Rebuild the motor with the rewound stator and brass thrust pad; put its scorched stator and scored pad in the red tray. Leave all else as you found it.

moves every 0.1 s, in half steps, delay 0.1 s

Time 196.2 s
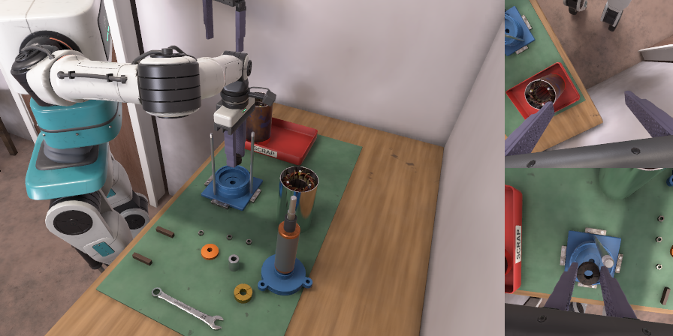C541 R493658440500600500458500409039e472567371 L480613523500600500429500570125e421541569

R559510571e534502579
R566518577e534516587
R566520577e528522587
R565524575
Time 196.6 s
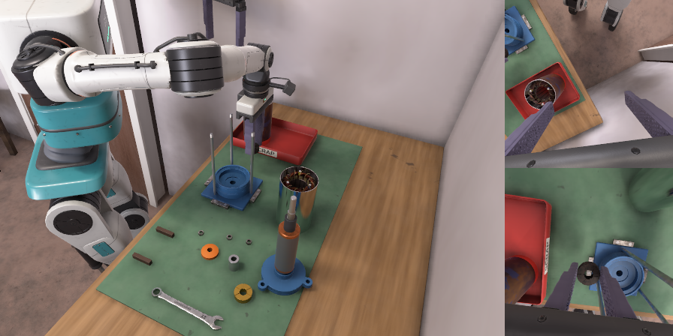C541 R506660456499600499458499409039e479568388 L480613523500600500429500570125e421541569

R563528575
R563532573
R563532571
R559528567
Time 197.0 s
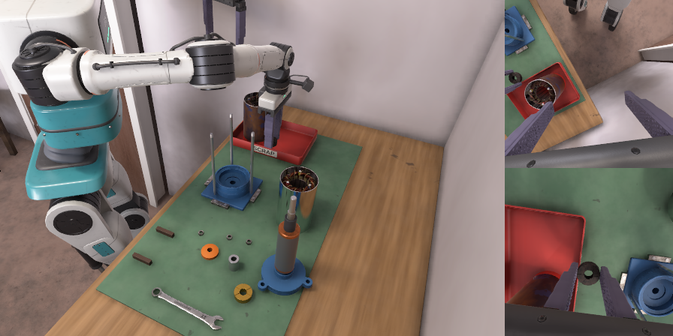C541 R520666472499600499458499409039e483576409 L480613523500600500429500570125e421541569

R555526560
R542534546
R523550525
R510554508 L500500500
